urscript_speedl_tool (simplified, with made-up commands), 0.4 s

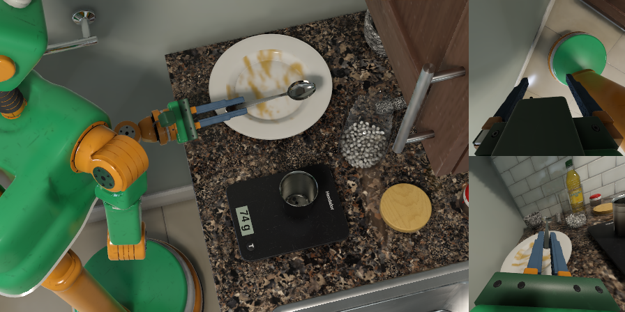R -52 1123 642, 95 9 30, 24 45 -86, 12. L -542 1574 646, 5 100 8, 71 2 -70, 80. Camera 2149, -5 90 43, 100 6 0

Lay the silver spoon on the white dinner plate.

right: speedl(in_tool([-0.127, -0.083, 0.019, 0.01, -0.29, -0.83]), a=5)
right: rq_move(255)
left: speedl(in_tool([0.000, -0.001, 0.000, 0.00, 0.00, 0.00]), a=5)
left: rq_move(0)
